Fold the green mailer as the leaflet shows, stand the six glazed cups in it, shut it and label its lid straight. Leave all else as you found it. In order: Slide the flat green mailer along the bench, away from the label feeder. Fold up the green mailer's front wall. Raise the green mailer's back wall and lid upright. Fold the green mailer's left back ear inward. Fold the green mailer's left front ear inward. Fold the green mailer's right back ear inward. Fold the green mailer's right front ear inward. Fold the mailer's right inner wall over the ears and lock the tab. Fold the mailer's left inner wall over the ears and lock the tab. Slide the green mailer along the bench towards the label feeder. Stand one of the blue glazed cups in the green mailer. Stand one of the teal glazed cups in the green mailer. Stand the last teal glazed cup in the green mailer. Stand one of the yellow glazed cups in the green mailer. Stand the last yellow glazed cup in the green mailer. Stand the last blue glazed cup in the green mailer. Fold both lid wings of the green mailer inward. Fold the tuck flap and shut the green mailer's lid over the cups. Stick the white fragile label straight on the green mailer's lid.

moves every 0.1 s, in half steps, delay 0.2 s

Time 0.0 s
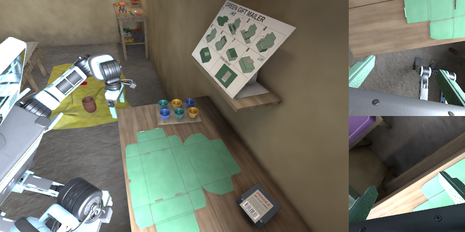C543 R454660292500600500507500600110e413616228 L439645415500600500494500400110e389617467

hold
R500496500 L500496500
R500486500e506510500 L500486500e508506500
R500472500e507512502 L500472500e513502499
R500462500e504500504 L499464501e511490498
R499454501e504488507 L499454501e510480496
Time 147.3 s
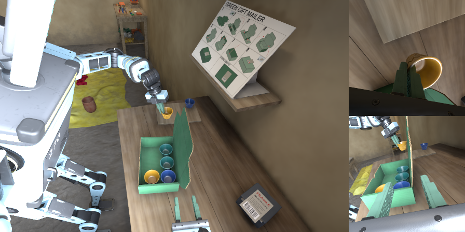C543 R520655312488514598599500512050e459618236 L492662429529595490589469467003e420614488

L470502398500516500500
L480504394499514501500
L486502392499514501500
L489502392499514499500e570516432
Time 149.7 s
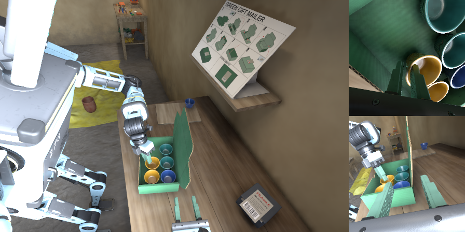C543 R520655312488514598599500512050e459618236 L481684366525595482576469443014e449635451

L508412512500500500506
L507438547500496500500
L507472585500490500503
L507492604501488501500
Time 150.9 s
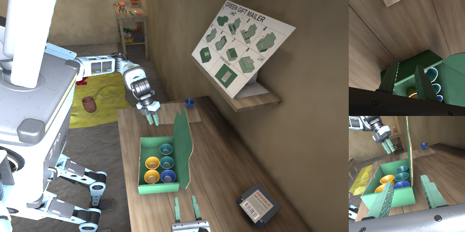C543 R520655312488514598599500512050e459618236 L485665413528595486585469458030e428618483

L552500591501480499503
L556502589501480499500
L556502589500482500500
L557502588500484500500
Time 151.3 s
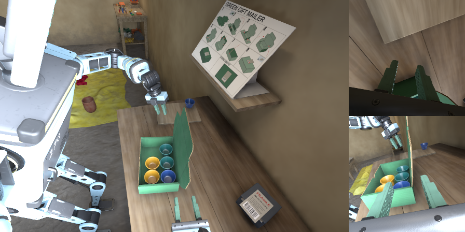C543 R520655312488514598599500512050e459618235 L495664433529595490590469470033e420615488

L557502588500486500500
L556504587500486500500
L556506587501486499500
L557506588501488499500
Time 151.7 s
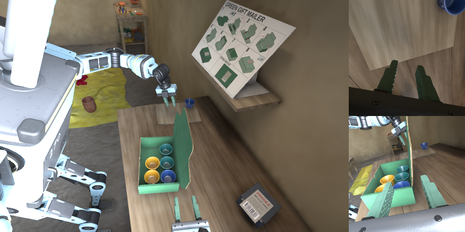C543 R520655312488514598599500512050e459618235 L507665453530595493593469481033e420614488

L557506588500488500500
L557504588500488500500
L554504581501488499500
L533504549501492499500
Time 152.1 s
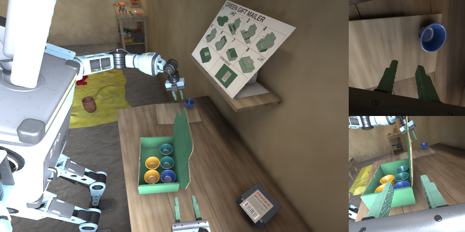C543 R520655312488514598599500512050e459618235 L520666472530595496595470490033e425614485

L512500516
L501498501
hold
L503508500
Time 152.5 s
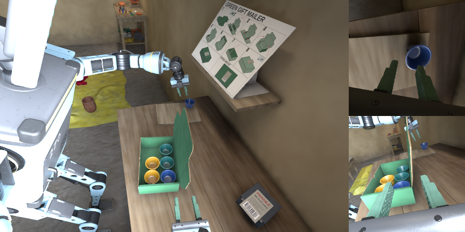C543 R520655312488514598599500512050e459618235 L525666481531595498595469494033e431614482

L514544498
L524580497500500500487
L524582497
L518560500
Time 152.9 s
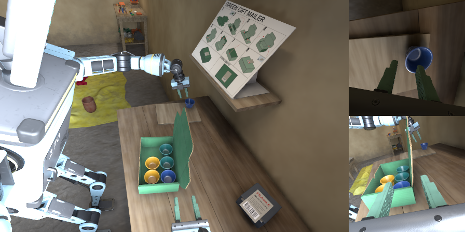C543 R519655312488514598599500512050e459618236 L527672481531595498595469494032e432615480

L510530499
hold
L500500500
L500500500500500500480
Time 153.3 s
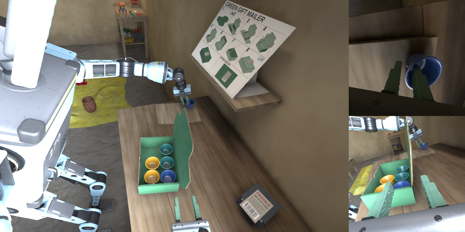C543 R520655312488514598599500512050e459618235 L531683481531595498595469494020e437621474

hold
hold
hold
L500492500
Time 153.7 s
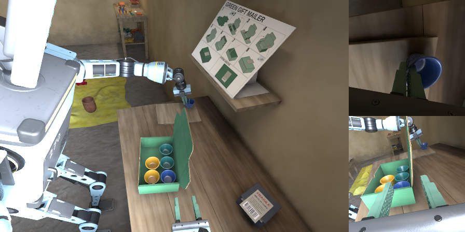C543 R520655312488514598599500512050e459618235 L531683481531595498595469494004e437621474

L500456500
L499418499
L488412487500502500500
L475430469500504500500
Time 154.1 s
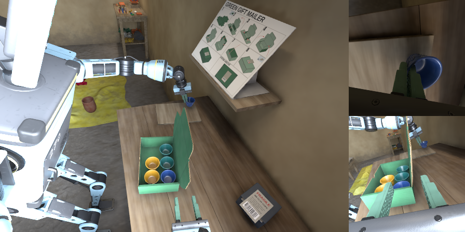C543 R520655312488514598599500512050e459618235 L531677480531595498595469494003e437619475

L459458448500508500500e461480535
L444482429500510500500
L436494420500512500500
L434494417499512501500
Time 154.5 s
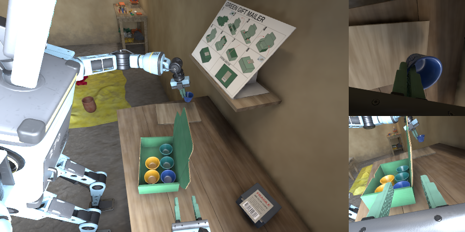C543 R520655312488514598599500512050e459618236 L524664472531595497594469490003e432613482

L434496417499512501500
L435496416499512501500
L435496416499514501500
L437498414500514500500
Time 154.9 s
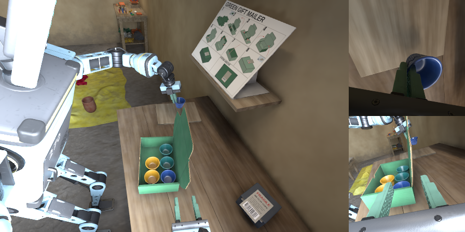C543 R520655312488514598599500512050e459618235 L510663454531595495593469482003e423613487

L438500413500516500500
L443498412499518501500
L445498412499520501500
L445500409499520501500
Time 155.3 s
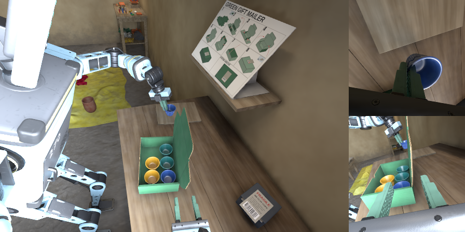C543 R520655312488514598599500512050e459618235 L498663438530595492591468473003e420613489

L451502407500520500500e531510480
L460502404500520500500e541514471
L467504400500518500500e552516462
L474504399500518500500
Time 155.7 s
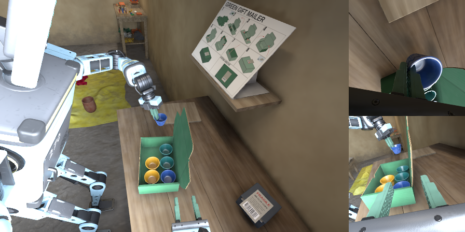C543 R520655312488514598599500512050e459618235 L487663419528595487586469460003e423616486

L476504398499518501500
L479508401499516501500
L486530419500514500500
L496550442499510499500
